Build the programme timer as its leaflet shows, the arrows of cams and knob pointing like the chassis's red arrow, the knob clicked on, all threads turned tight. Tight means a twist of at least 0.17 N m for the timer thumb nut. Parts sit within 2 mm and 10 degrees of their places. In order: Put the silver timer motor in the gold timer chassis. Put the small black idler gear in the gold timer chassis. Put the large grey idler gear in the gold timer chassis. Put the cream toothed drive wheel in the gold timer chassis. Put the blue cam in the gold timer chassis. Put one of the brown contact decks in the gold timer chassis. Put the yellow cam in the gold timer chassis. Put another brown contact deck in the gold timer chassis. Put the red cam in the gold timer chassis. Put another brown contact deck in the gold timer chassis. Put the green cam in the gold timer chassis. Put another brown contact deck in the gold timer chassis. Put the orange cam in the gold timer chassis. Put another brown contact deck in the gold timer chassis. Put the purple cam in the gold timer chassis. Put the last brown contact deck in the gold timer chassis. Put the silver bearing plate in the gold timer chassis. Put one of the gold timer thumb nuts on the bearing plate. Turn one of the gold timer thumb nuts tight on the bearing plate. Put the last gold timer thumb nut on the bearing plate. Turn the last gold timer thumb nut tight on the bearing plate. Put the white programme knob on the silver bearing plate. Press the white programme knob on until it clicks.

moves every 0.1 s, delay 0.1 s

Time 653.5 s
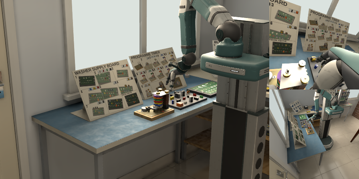C518 R546672799466594497490500599071t515488623i515605624m506543574e569536774

R478488471500488498500t500515501i500484501
R472491460501484497500t500510500i500488500
R468495452501480496500t500510500i500490500
R466498449501479496500t500506500i500495500
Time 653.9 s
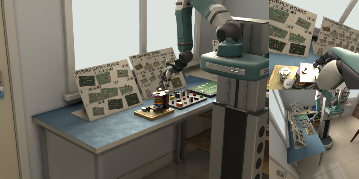C518 R537668785471595492471499596042t515507625i515584625m506543574e564531766

R467500449501479497500i500497500
R471500452501480497500t500502500
R479500462501485498500t500502500
R486500473501490499500t500503500
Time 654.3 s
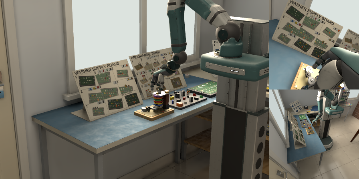C518 R525668766479597486444500583035t515512625i515579626m506543574e553530754

R492500485500495500500t500506499i500492499m500500499
R496500494500498500500t500502500i500499500m500501500
Ri500501500m500501500
Rm500500501
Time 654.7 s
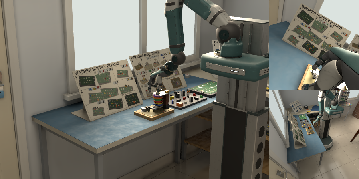C518 R522668760481597486439500579029t515516624i515576625m506544574e550530750

hold
hold
B498500500
B491500500
Rm500500499 B480500501
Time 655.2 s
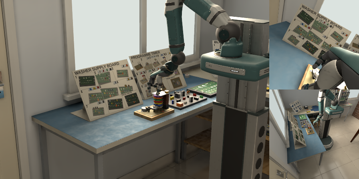C518 R522668760481597485439500579031t515515625i515578625m506544575e550530750

B469500502
R502499502 B460500502
B452500502
B445500503
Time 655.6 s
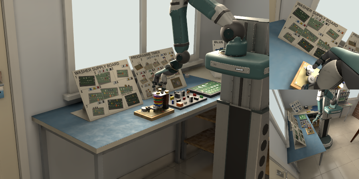C518 R530668769481597485438500579031t515515625i515578625m506544574e558530758

B439500503
B434500503
B431500503
B430500504
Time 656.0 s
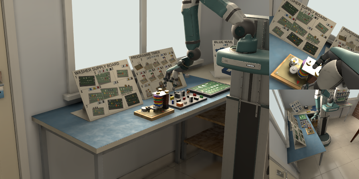C518 R548668786481597485438500578031t515515625i515578625m506544574e576529775

B432500504
B434500504
B438500503
B444500503
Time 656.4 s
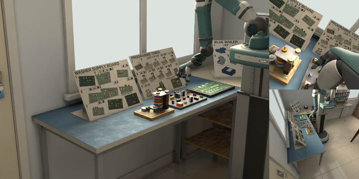C518 R568668806481597485437500578031t515515625i515578625m506544574e596529795

B451500503
B459500503
B468500502
B478500501
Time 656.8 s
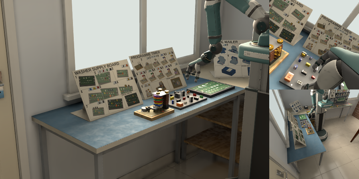C518 R583668820481597485436500577031t515515625i515578625m506544574e611529810

B489500500
B497500497
B500500492
B501500483
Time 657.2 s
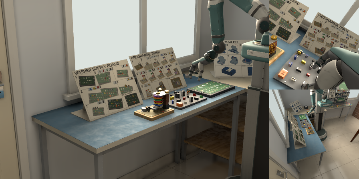C518 R587668824481597485436500577031t515515625i515578625m506544574e615529814

B500500475
B500500467
R500500500 B500500460
B500500453
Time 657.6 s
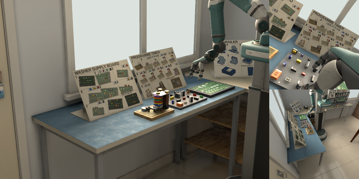C518 R590668831480597486442500581031t515515625i515578625m506544574e617529819

B500500447
B500500441
B500500435
R500500500 B500500430
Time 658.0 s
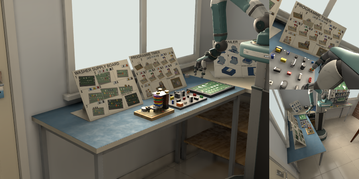C518 R597668845478597489455500589031t515515625i515578625m506544574e622529829

R501500501 B500500426
B500500422
B500500419
B500500417
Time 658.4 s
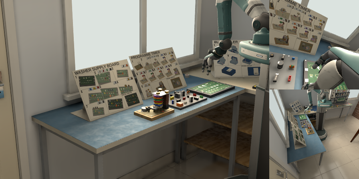C518 R612668862477597494475500597031t515515625i515578625m506544574e633529841

B500500415
B500500415
B500500415
B500500416
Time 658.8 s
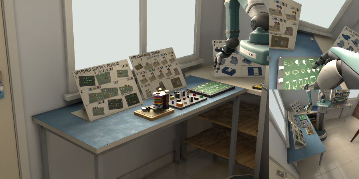C518 R632668877476597500500500600031t515515625i515578625m506544574e647529852

B500500417
B500500420
B501500423
B501500427
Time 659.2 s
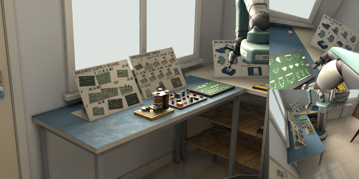C518 R658668888477597507527500596031t515515625i515578625m506544574e668529859

B500500431
R500500500 B499500437
B500500442
B500500449
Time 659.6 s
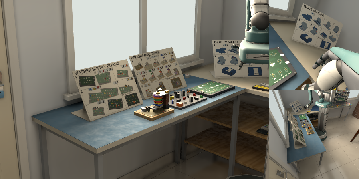C518 R676668890479597511544500590031t515515625i515578625m506544574e678529861

R499500500 B500500456
B500500463
B500500470
B500500477
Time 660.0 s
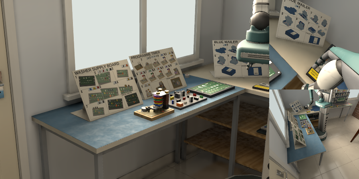C518 R690668890480597514555500583031t515515625i515578625m506544574e688530861

B500500486
R499500500 B501500494
B508500499
B522500500
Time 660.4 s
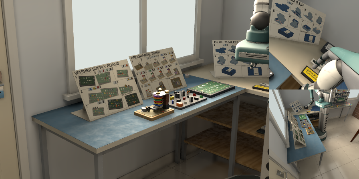C518 R694668890481597515559500581031t515515625i515578625m506544574e692530861

B538500500
B549500500
B554500500
B553500500
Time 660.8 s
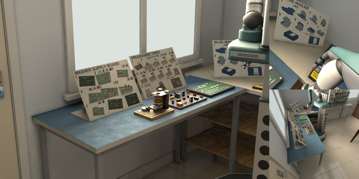C518 R682668897481597515559500581031t515515625i515578625m506544574e679530868

B545500500
B532500500
B515500499
hold
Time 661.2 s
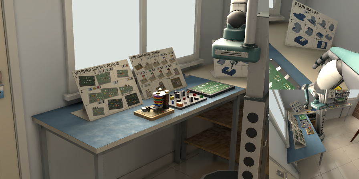C518 R665668907481597515559500581031t515515625i515578625m506544574e663530877

hold
hold
hold
hold
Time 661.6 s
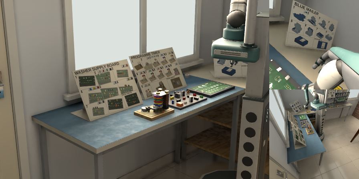C518 R665668907481597515559500580031t515515625i515578625m506544574e662530877

hold
R497503511500498500500
R492507525500496500500
R486511539500494500500
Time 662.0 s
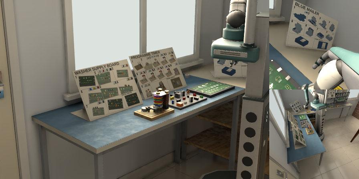C518 R665668908481597515559499581031t515515625i515578625m506544574e662530878

R482513549500492500500
R477514554500491500500
R472514555500491500500
R469514554500491500500
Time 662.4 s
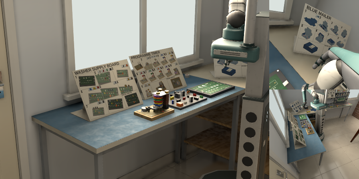C518 R656674931479597512548500588031t515515625i515578625m506544574e653538886

R466514554500491500500
R464514552500491500500
R461514550501492500500
R459514548501492500500
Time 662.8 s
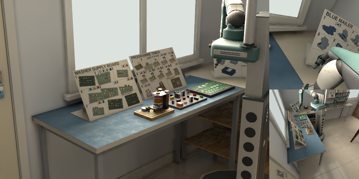C518 R644680951478597508537501593031t515515625i515578625m506544574e646546890

R457514546501492500500
R454514544501492500500
R453513541500492500500
R454512538500493500500
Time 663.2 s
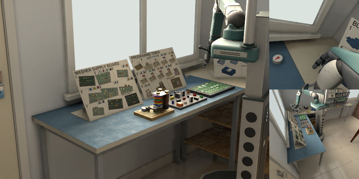C518 R626686970477597506526500597031t515515625i515578625m506544574e636559895

R457511533501494500500
R466509524501495500500
R477506516501497500500
R488502508
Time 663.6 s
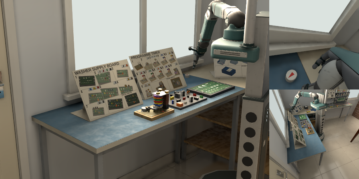C518 R609691984476597503516501599031t515515625i515578625m506544574e628573897

hold
R499500500
hold
R499502500500500500500t500501500i500499500
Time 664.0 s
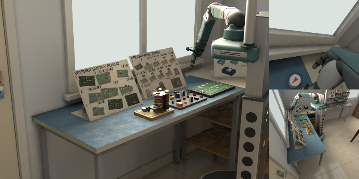C518 R606691986476597503515500599031t515515625i515578625m506544574e627576897

R493511501500499500500
R486522502500498500500
R483529502501497500500
R485532501501497500500
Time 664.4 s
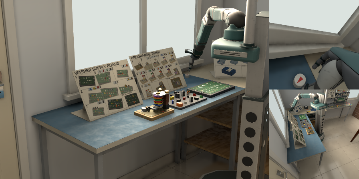C518 R602697987476597503513500599030t515515625i515578625m506544574e625581897

R491529501
R496523500
R499513500
hold
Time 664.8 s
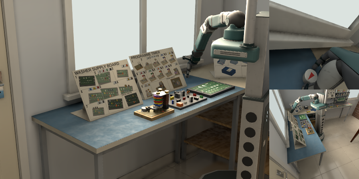C518 R598709987476597503511500599030t515515625i515578625m506544574e624596895

hold
hold
Rt500505500i500495500
hold
Rt500505500i500495500
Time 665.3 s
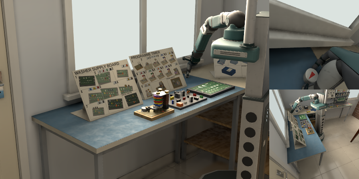C518 R598709987476597503511500599029t515516625i515577625m506544574e624597895

Rt500505500i500495500
Rt500505500i500495500
Rt500505500i500495500
Rt500503499i500498499
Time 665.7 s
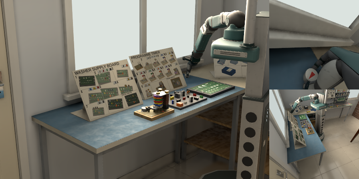C518 R598709987476597503511499599020t515523625i515570626m506544574e624597895

Rt500507498i501494498m500500499
Rt500511497i501489497m500500497
Rt500512497
R500495500t501511498i501489498m500500497
R500486500m500500497
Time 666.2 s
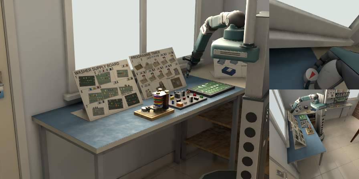C518 R598709987476597503511500599018t515524624i515570625m506544572e624597895

R501477497m500500497
R503472491m500500497
R509471479
R515472463500501500500m500500497
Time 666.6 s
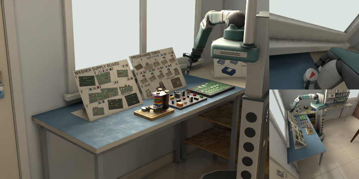C518 R599701986476597503511499599018t515524624i515570625m506544568e624586896

R519473450499502500500
R521476444499502500500m500500497
R523478443499502500500
R523480443499502500500
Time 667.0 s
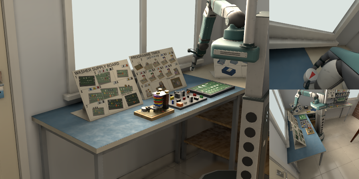C518 R608688964476597505514499599018t515524624i515570625m506544564e627557894

R522480442499503500500m500501499
R522479442499503500500
R523479442499503500500
R523480442499503500500
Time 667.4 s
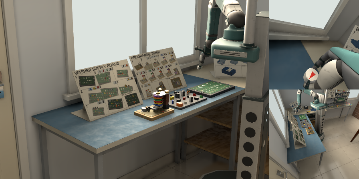C518 R616680942476597505518499598018t515524624i515570625m506545563e630545889

R522480444499504500500
R521481447499504500500
R518484456499504500500
R513489468499503500500
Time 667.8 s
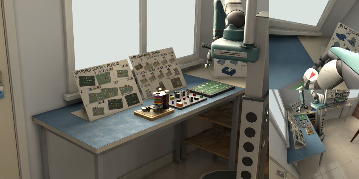C518 R625671919476597506523499597018t515524624i515570625m506545563e635533883

R508494481
R503498492
R501500498500500500500
hold
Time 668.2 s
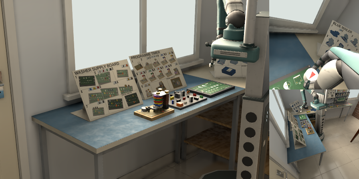C518 R629668909477597507526500597018t515524624i515570625m506545563e637530881

hold
B500500502
B500500507
B500500515
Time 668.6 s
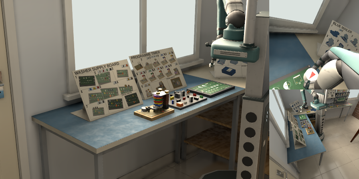C518 R629668909477597507526499597018t515524624i515570625m506545563e637530881

B500500524
R499500500 B500500532
B500500540
B500500547
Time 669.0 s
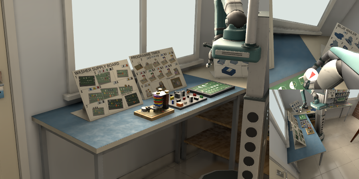C518 R622668908476597505520499598018t515524624i515570625m506545563e632530880

B500500554
B500500560
B500500565
B500500570
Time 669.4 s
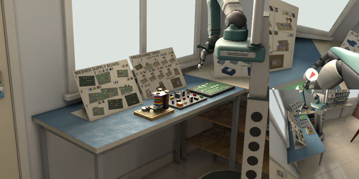C518 R607668901476597501504500600018t515524624i515570625m506545563e621530876

R499499499 B500500574
B500500579
B500500581
R500500500 B500500584
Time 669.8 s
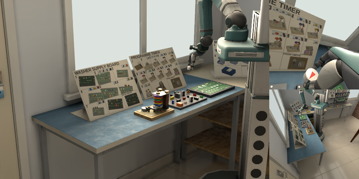C518 R587668889476597496482500598018t515524624i515570625m506545563e606530867

B500500584
B500500586
B500500584
B500500584
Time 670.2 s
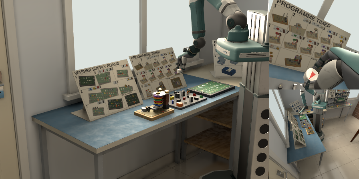C518 R568668870478597490458500591018t515524624i515570625m506545563e592530853

B500500581
B500500578
R500500500 B500500575
B500500571
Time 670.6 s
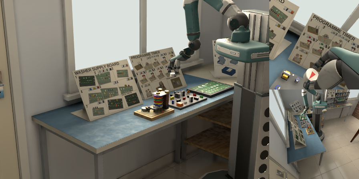C518 R555668847481597485438500578018t515524624i515570625m506545563e583530837

B500500566
B500500559
B500500553
R500500500 B500500547
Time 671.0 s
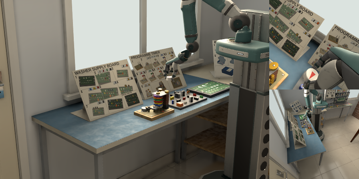C518 R549668827484597482424500564018t515524624i515570625m506545563e578530823

B500500540
B500500532
B500500524
R500500501 B500500516
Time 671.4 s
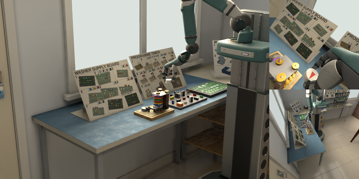C518 R547668814486597480416499555018t515524624i515570625m506545563e576530813

B500500508
B506500502
B520500500
B536500500
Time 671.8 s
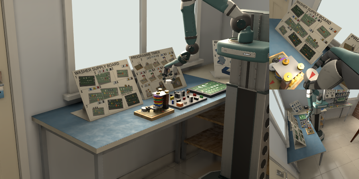C518 R547668811487597479415499552018t515524624i515570625m506545563e575530811

B547500500
B549500500
B542500500
B527500501
